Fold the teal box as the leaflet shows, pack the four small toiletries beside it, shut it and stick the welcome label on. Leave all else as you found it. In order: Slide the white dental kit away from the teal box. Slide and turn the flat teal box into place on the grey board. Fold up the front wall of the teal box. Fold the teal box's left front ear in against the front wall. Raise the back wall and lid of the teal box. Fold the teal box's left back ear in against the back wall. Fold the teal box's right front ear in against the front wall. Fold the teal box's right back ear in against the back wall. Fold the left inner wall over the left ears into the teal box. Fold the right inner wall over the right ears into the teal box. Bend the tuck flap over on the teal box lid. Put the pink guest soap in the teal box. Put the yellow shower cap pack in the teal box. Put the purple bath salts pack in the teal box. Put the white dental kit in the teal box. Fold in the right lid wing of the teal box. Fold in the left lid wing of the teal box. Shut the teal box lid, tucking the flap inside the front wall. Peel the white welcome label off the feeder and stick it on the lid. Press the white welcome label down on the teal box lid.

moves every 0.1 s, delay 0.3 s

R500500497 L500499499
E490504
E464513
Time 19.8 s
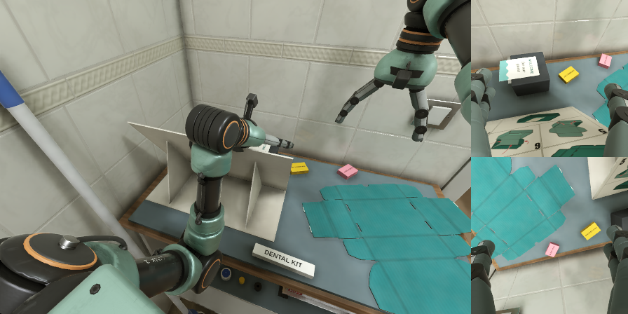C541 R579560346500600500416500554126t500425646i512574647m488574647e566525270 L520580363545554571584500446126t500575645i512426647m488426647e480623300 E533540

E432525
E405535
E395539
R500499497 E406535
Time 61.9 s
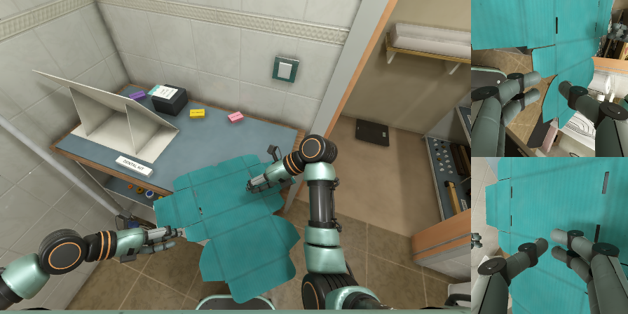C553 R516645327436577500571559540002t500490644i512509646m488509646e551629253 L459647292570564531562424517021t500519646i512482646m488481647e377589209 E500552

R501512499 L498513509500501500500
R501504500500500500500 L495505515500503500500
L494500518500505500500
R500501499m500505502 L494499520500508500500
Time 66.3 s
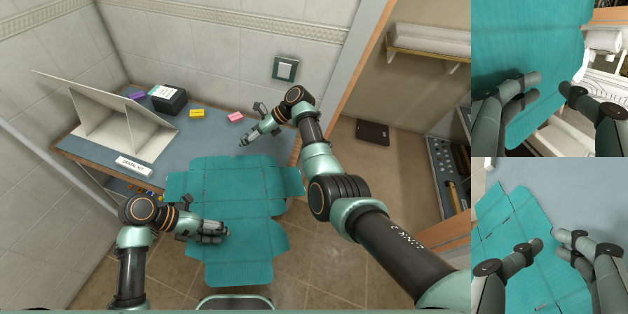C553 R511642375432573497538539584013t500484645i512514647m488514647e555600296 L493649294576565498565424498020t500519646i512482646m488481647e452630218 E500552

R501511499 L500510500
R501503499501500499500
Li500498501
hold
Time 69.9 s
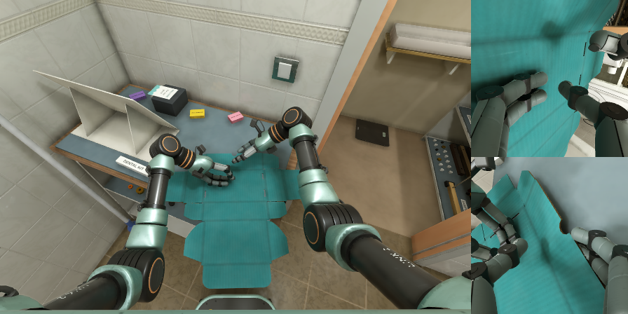C553 R507648363427569498537542583052t500466646i512533647m488537647e554612285 L496655343574567497567426497013t500519646i512490645m488489645e451625266 E500552

R506499484m500488498 Li500477503m500477504
R506501495 Li500476503m500477504
R516505509499500497500 Lm500477503
R528510518499500496500m500491498 Li500477503
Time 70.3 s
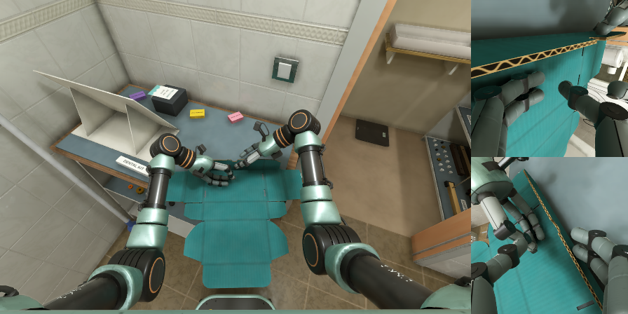C553 R508642354427569498537541583051t500466646i512533647m488535647e554619277 L496655344574567498567426497016t500519646i512487646m488487646e451625267 E500552

R536513518502498497500m500495498 Li500477503m500477503
R539515513505494498500m500498499 Li500477503
R541515507508491499500m500500499 Li500477503
R540514501510490500500m500501500 Li500477503m500477503
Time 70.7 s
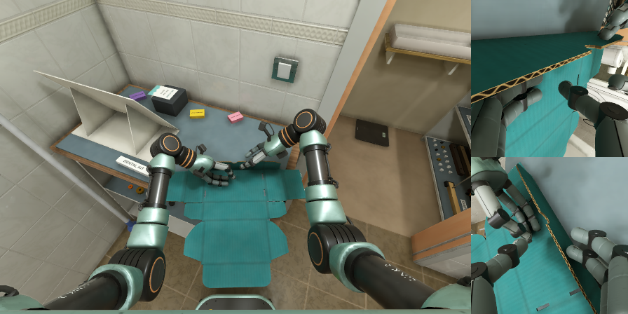C553 R515644355429571498538540584047t500466646i512533647m488527646e558618279 L496654344574567498567426497018t500519646i512484646m488484646e451624267 E500552

R533509493511489500500m500502501
R525503485511489500500m500502501 Li500477503
R513496477511489500500m500502501 Li500477502
R501492472510488500500m500502500
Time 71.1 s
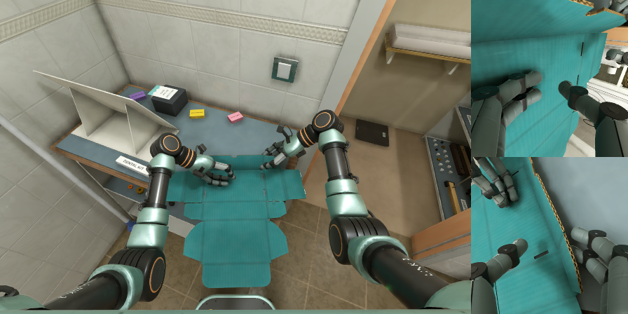C553 R531649358430572498527529592048t500466646i512533647m488528645e569616281 L496654344574567498567426497019t500519646i512483647m488483647e451625267 E500552

R486491476510489500500m500503500 Lm500477503
R475493484510490500500i500496499
R468497494508491500500i500495499
R466501504505493500500i500495499
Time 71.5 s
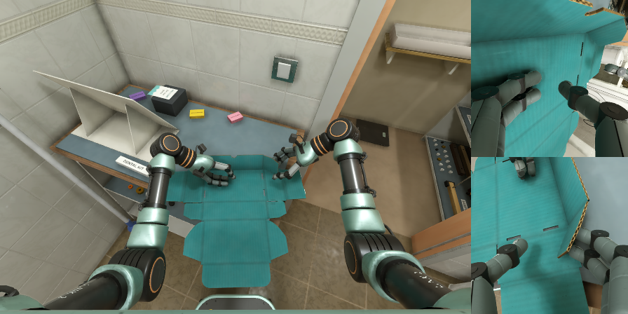C553 R538648349430572498511513598051t500466646i512536647m488530646e575621273 L496654344574567498567426497020t500519646i512482647m488482647e451625267 E500552

R468505512502496500500
R472508516
R478511517500500500500 Lm500479503
R484510515i500502501
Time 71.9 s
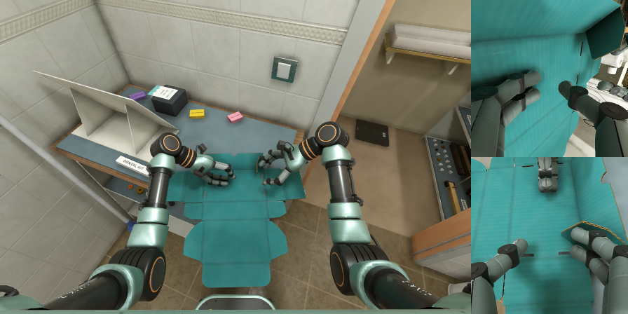C553 R526647345431572498498501600050t500466646i512532646m488532646e566624270 L496654344574567498567426497021t500519646i512482647m488482647e451624267 E500552

R491507509m500501501
R496503504i500502501 Li500479503
Rm500502501
Ri500501500
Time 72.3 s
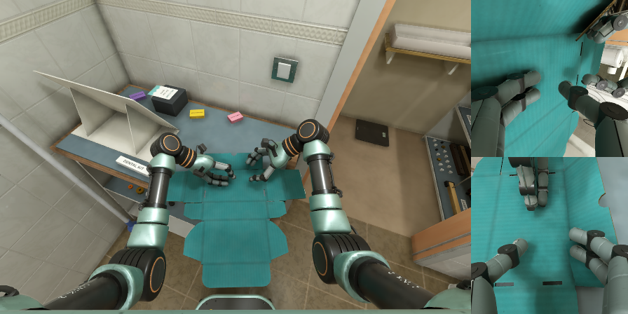C553 R516650351430572498497500600049t500466646i512531646m488532646e558621275 L496654344574567498567426497021t500519646i512482647m488482647e451624267 E500552

hold
Li500480502m500480503
R499502503
R499503504 Lm500481502
R499503504 Li500481502
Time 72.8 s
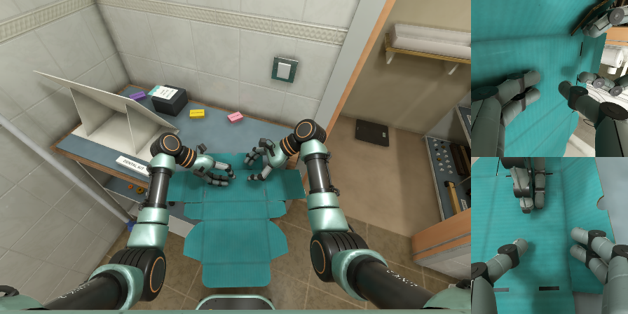C553 R515651352431572498497500600050t500466646i512533647m488533647e557621275 L496654344574567498567426497021t500519646i512481647m488481647e451624267 E500552

R499502503m500502500
hold
hold
R506482496503500501500 Li500481502
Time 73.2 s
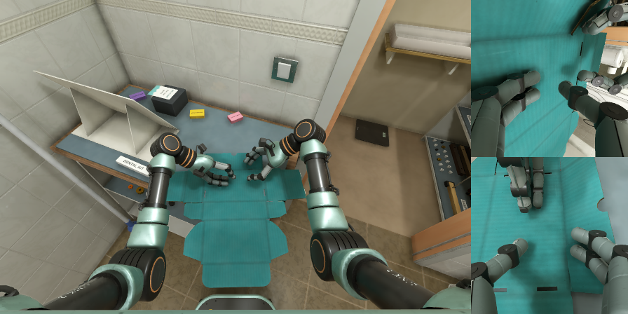C553 R515651352431572498497500600050t500466646i512533647m488533647e557621276 L496654344574567498567426497021t500519646i512481647m488482647e451624267 E500552

R513464490507500503500 Lm500481503
R519461483509499504500m500501500
R522470477510499505500m500499500
R525486470511499506500m500499500
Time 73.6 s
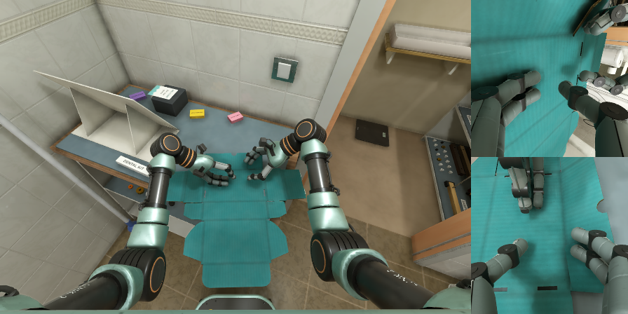C553 R516648351430572499497498600051t500466646i512533647m488533647e558621274 L496654344574567498567426497020t500519646i512482647m488482647e451624267 E500552

R528498464512498507500
R529504460513497508500
R529504459513497509500
R528504460513497508500 Li500481503
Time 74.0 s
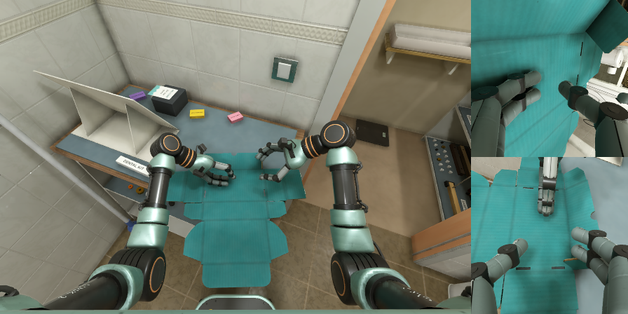C553 R526636342426566510497482598051t500466646i512533647m488534647e570626263 L496654344574567498567426497020t500519646i512482647m488482647e451624267 E500552

R527506461513497508500
R522515463513497508500
R517526466514497508500
R511534470513496507500
